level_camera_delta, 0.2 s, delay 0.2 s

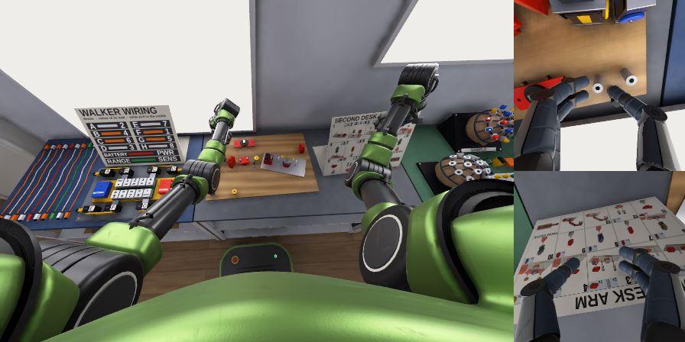R 554 549 517, -6 100 0, -100 -6 -6, 57, tips 0 -38 145, 12 36 146, -12 36 146. L -189 738 605, 0 100 -1, -97 0 25, 28, tips 0 22 145, 12 -23 146, -12 -23 146. Base. Camera 1522, 0 87 49, 100 0 0

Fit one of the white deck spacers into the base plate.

R500500500500500500501t500499500i500500500m500500500 L500516501500500500481t500495499i500505500m500506500 B500500500
